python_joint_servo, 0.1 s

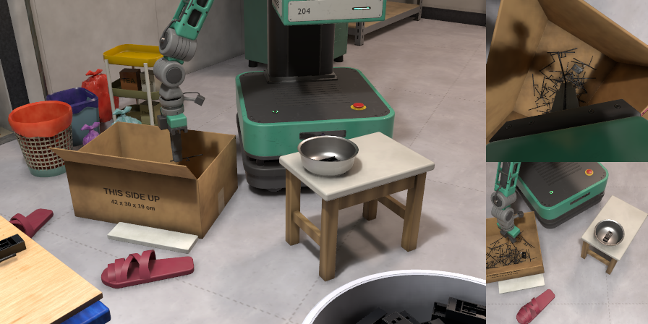R joints 66 70 34 51 0 25 6, 255 -434 166, 0 0 -100, 95 32 0, 2. Torso joints 182. Camera 1739 -322 897, -89 5 -46, 7 100 -3
arm.servo_j([1.149, 1.222, 0.598, 0.896, 0.000, 0.428, 0.101])
arm.gripper.move(0.002)
torso.move(0.182)

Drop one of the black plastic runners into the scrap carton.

arm.gripper.move(0.018)
